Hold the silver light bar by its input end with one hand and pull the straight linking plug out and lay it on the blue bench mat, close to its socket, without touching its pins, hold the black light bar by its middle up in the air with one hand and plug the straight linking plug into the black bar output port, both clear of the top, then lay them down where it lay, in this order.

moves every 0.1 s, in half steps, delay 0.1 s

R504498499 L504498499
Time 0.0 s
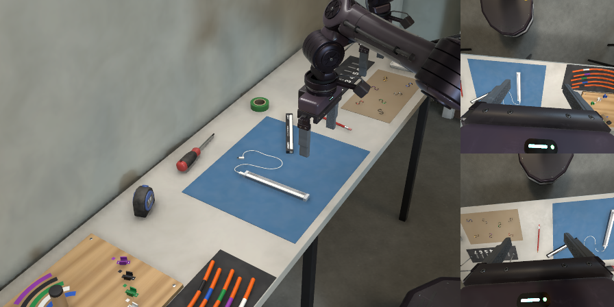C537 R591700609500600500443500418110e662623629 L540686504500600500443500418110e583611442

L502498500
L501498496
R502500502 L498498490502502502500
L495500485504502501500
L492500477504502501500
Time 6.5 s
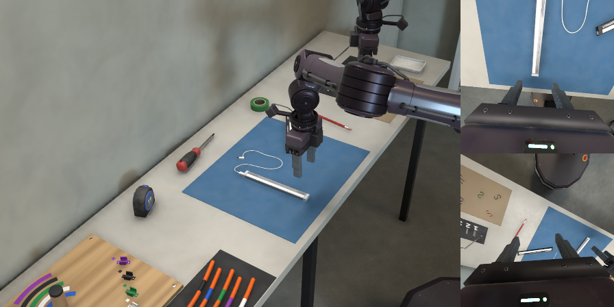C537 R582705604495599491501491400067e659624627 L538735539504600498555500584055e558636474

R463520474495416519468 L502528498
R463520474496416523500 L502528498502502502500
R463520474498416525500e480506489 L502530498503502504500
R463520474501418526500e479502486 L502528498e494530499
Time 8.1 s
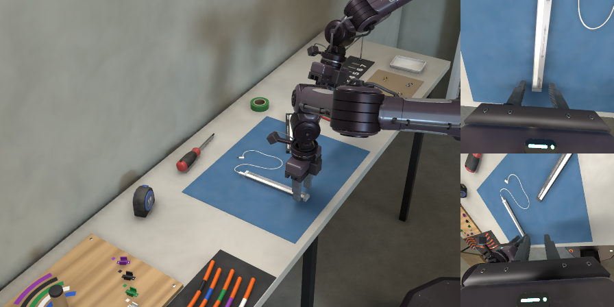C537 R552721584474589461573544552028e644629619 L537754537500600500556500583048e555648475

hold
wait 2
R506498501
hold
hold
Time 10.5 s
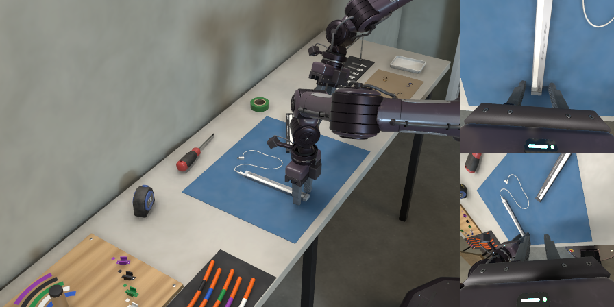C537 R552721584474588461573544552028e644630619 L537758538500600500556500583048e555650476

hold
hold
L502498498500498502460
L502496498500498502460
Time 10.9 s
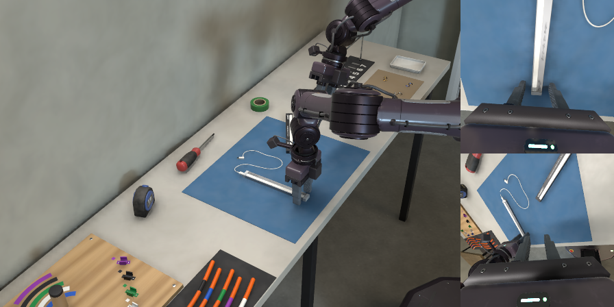C537 R552720584474588461573544552028e644629619 L537758537500600500555500583048e555650476

L502496500500500500460
L502498500500500500460
L502498500500500500470
hold
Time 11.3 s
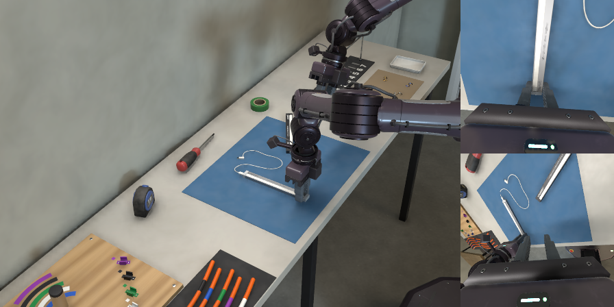C537 R552720584474588461573544552028e644629619 L537757537499600500555500584022e555650475

hold
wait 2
R497502496501490506500 L500486500500502500500
R490506492502478512500e488522500 L495474497500508500500
R481512485506464521500e481526495 L482468491500520500500
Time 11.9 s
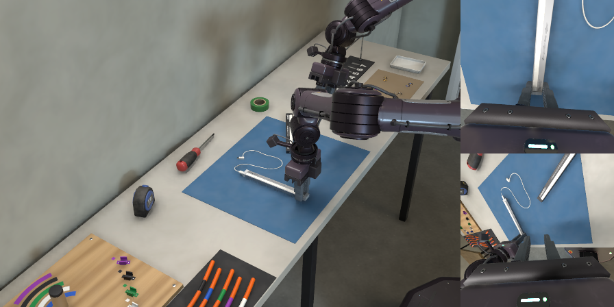C537 R551721584473588461569546556028e644630619 L536755537500600500556500583022e555649475

R472516481510450531500e478528492 L471468485500534500500e502490491
R469518475510442535500e474534489 L458476479500546500500e500504490
R467518474511442537500e474536489 L451490474500554500500e499516492
R467520476513442540500e475536488 L449500475500556502500
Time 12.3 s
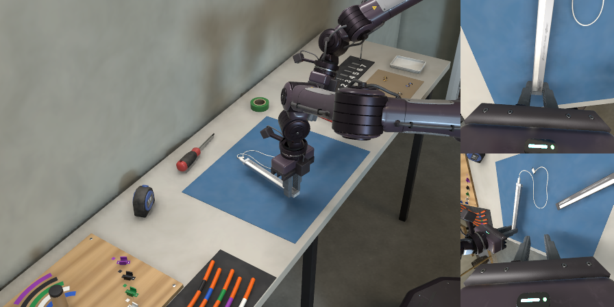C537 R545725579470584455530553579028e640635618 L528750533500600500578500563022e555647472

R467520476514442542500e475538486 L447500475500556502500e499508506
R467518477514442542500e474540482 L449498475500558502500e498512509
R467518477514442544500e474542480 L449500475500558502500e496516511
R467518476515444546500e474544480 L449500475500558502500e497516517
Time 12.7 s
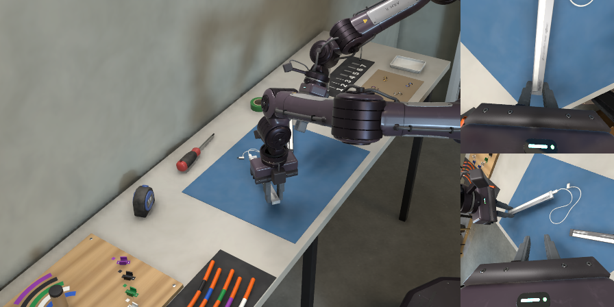C537 R536730573466579449476545586028e635643615 L516751527500600501597500523022e555649471

R467520474516446546500e476548478 L449500475500558500500e498508521
R466522472516448546500e474550470 L449500475500558502500e497514527
R464524468516450546500e471556463 L449498477500556502500e498518533
R460532459515460538500e466564449 L451500474500554502500
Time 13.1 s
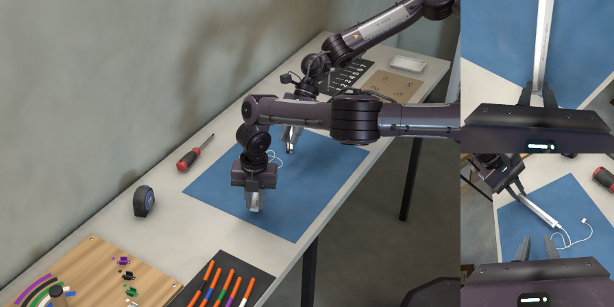C537 R528735567462573443431519570028e630652610 L504751522500600501598500479022e555651473

R459542453511472528500e468574435 L455500476500552502500
R470536457505484517500 L469498483500538500500
R482522471501494508500 L480496491500524500500
R496510487 L493496497498512502500
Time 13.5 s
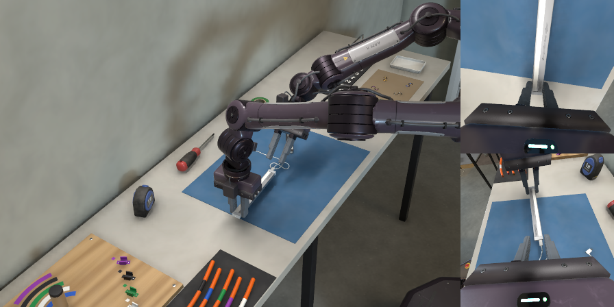C537 R519743557460570440417500555028e624665599 L494752517501600501585500448022e554653479

hold
L504496499500500500500
hold
hold
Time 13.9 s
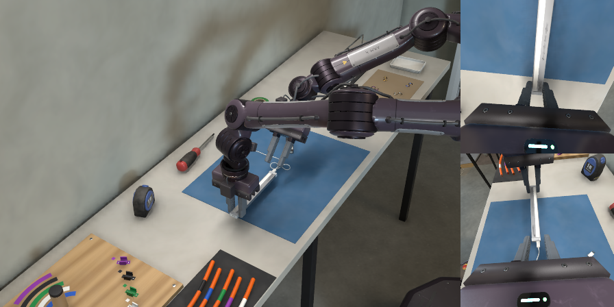C537 R519744556460569440417500555028e623667596 L494752517500600500583500445022e554653480

hold
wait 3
L506498499
R507496503
hold
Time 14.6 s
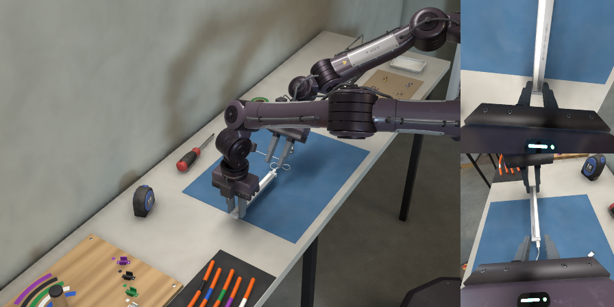C537 R519744556460569440417500555028e623667596 L494752517500600500584500445022e554653480

hold
hold
R506502499
R506506499
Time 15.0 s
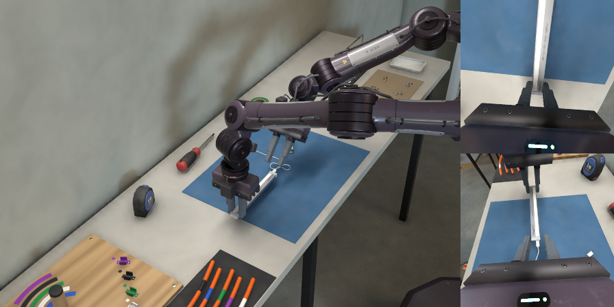C537 R519744557460569440417500556028e623666597 L494752517500600500584500445022e554653480

R506510501
R506512501
R504514501500498500500
R504516499
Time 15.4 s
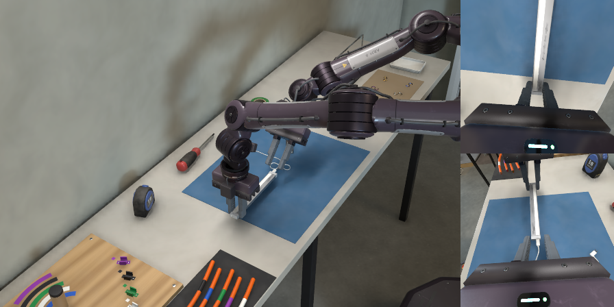C537 R519747557460569440417500555028e623668596 L494752517500600500584500445022e554653480

R504512499
R504506499
hold
R506498501
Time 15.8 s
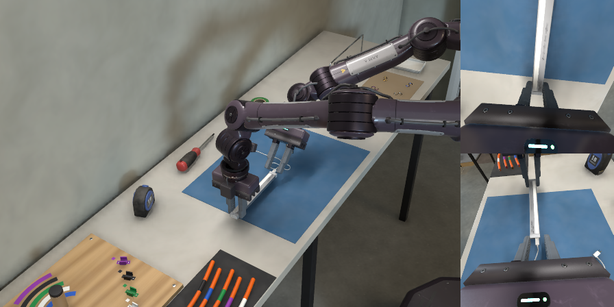C537 R518750556461569440416500555028e623672593 L494752517500600500584500445022e554653480

hold
hold
R506496501500500500472
hold
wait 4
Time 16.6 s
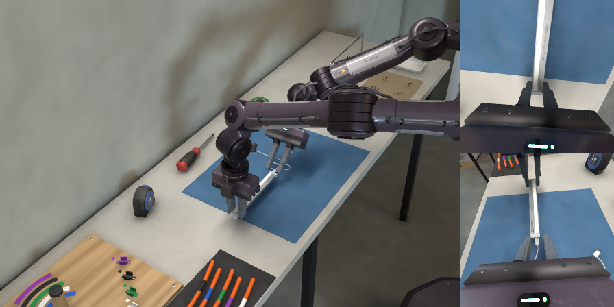C537 R519750557461569440416500555017e623672593 L494752517500600500584500445022e554653480

L506496499500502500500
hold
R506496501
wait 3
R507496503
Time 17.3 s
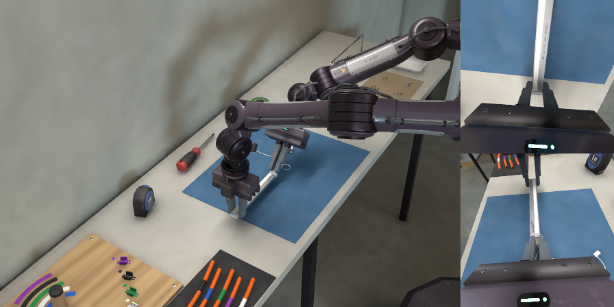C537 R519750557461569439416500554007e623672593 L494752517500600500583500445022e554653480

R509498506
R512498512 L504498499
R513498518502504500500
R508500523502512500500
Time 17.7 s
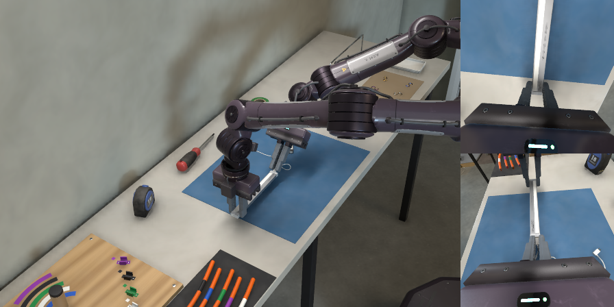C537 R520750558461569439416500555007e623671595 L494752518500600501583500444022e554653480

R501502526504520497500
R487504519502532498500
R477506518502542500500e500514502
R475510517500544500500
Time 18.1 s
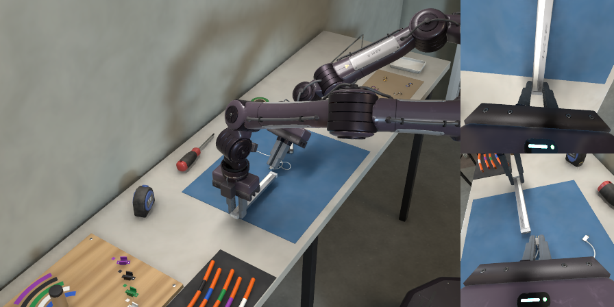C537 R517751563450571450429500570007e624669599 L494752517500600500583500444022e554653480

R475512519498542502500
R482512513498532502500
R491512508498518502500
R498510502500508502500
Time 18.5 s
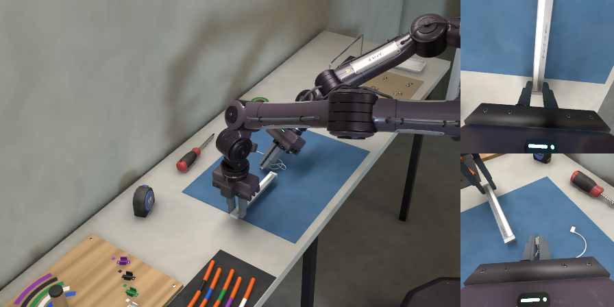C537 R511754566438570464451501587007e625672599 L494752517500600500583500444022e554653480

R504506499
hold
R504498501
hold
hold
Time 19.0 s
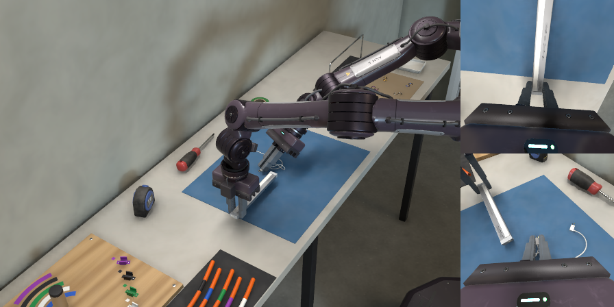C537 R511756566437570466452500588007e625674598 L494752517500600500583500444022e554653480

R504498499500500500521
hold
hold
hold
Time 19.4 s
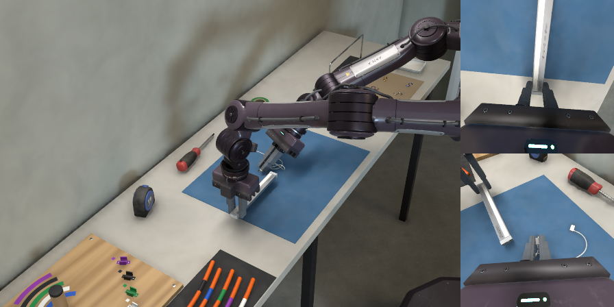C537 R511756566437570466452500588009e625674598 L494752517500600500583500444022e554653480

hold
hold
hold
R504492501
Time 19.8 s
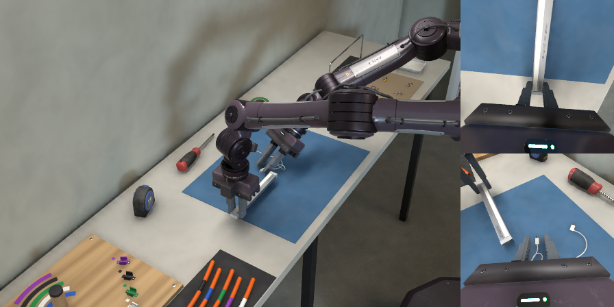C537 R511756566437570466452500588028e625674598 L494752517500600500583500444022e554653480

R504486501
R504478501
R506472499 L506496499500498500500
R506470499 L518496497500488500500
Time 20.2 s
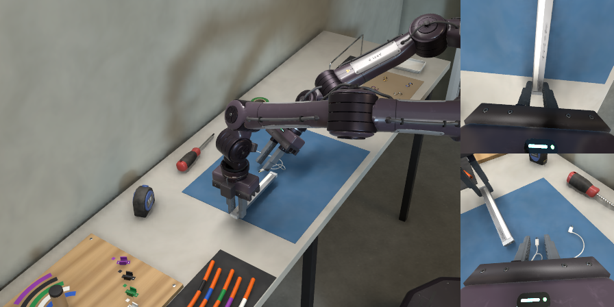C537 R511753566437570466452500588028e625672599 L494752517500600500583500445022e554653480

R504470501 L531498492500476500500
R504476499 L552498484502458500500
R504484499 L569498479502442500500
R504490499 L578498484500432500500
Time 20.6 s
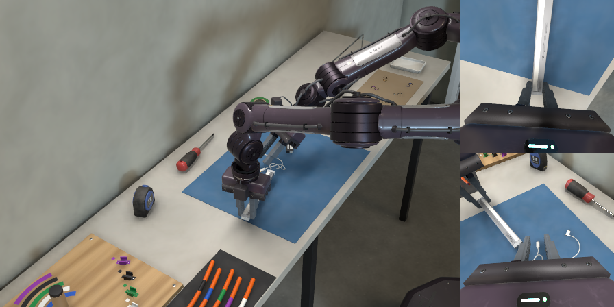C537 R511747566437570466452500588028e625668601 L502752515500600501595500467022e555652471

L580498493500428498500
L577498510500428498500
L574500527500428498500e502504489
L570502548500428500500
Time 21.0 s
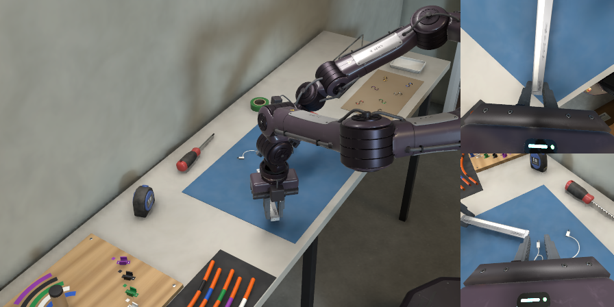C537 R511747566437570466452500588028e625668601 L519752515500600501598500522022e557653458

R504498501 L565502565500428500500
L560506572500432498500
L552508574500438498500
L541512560500450500500
